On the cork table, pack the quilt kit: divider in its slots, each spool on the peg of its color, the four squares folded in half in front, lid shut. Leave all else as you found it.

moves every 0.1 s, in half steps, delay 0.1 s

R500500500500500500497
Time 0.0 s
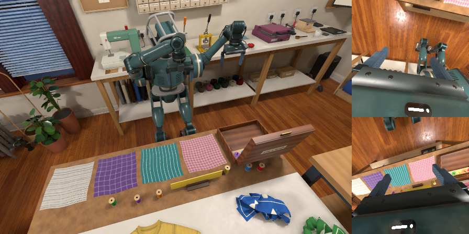C544 R497625448499600500599501517110e433603468 L577628493501600500401501483110e588600562

R497506495500504500500
R494514489500512500493e488494502
R490524480500522500500e480490504
R487530474500528500495e478492502
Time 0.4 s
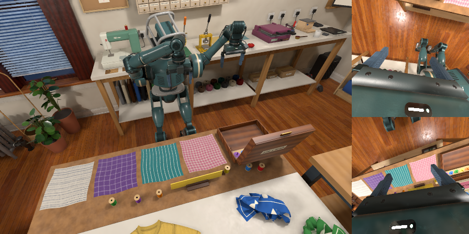C544 R496627446499600500599501511102e432603468 L577628493501600500401501483110e588600562

R484536469500532500500e477500496
R481536467500534500495e478508492
R483538467500534500500e482512489
R483538467500536500495
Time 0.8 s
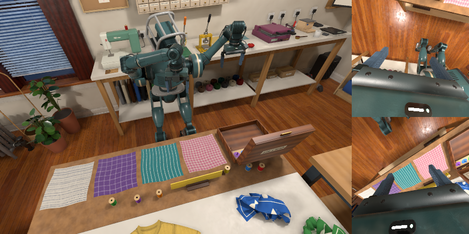C544 R492635440499600500599501486092e427603467 L577628493501600500401501483110e588600562

R483538467500534500500
R484536469500532498495
R482536469500534498500
R481538467500534500495
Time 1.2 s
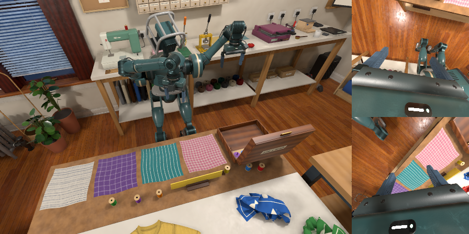C544 R489643432500600500592500461082e423606464 L577628493501600500401501483110e588600562

R483538467500534500500
R483538467500534500495
R483536467500534500500
R483536467500534500495
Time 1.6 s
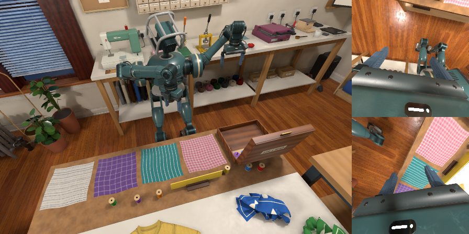C544 R485652425500600500578500438072e421610462 L577628493501600500401501483110e588600562

R484538469500534500500
R482538469500534500495
R481538467500534500500
R483538465498534500495e497510495
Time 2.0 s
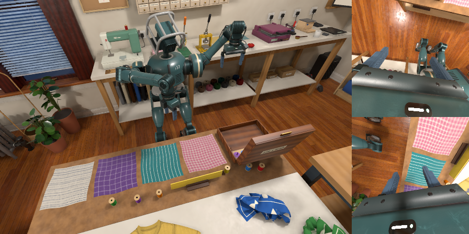C544 R481660418500600501559501420062e419613460 L577628493501600500401501483110e588600562

R483536467498534500500
R484536471500532500495
R482538469500532500500
R481538467500534500500
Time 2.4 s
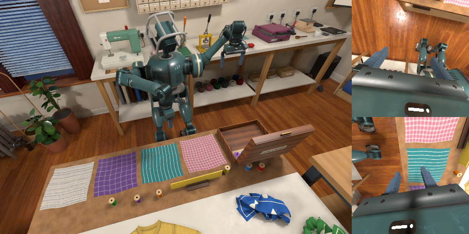C544 R477668411500600500537500407052e419617458 L577628493501600500401501483110e588600563

R486532470500530500500
R490524480500522500500
R494514489500512500500
R497504495498504500497
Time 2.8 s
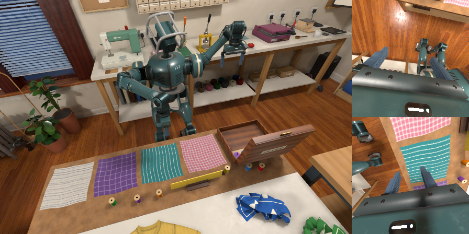C544 R474675405500600501518501402052e419620456 L577628493501600500401501483110e588600563

hold
R500500500500500500500
hold
hold
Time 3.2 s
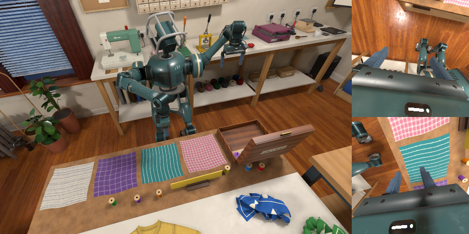C544 R474675405500600500517500401049e419621456 L577628493501600500401501483110e588600563

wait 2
L502500500498500502500
L506502501497500505500
L511504502495500507500
L515506503494500509500
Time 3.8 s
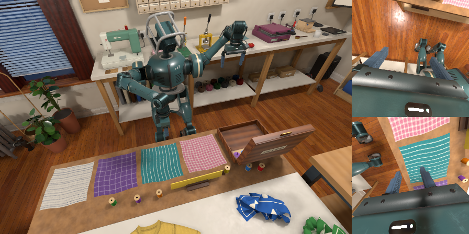C544 R474675405500600500517500401049e419621456 L577628493499600499401498483110e589601563

L517508503492500512500
L521510502489500515500
L523512502487500517500
L522516500487502519500
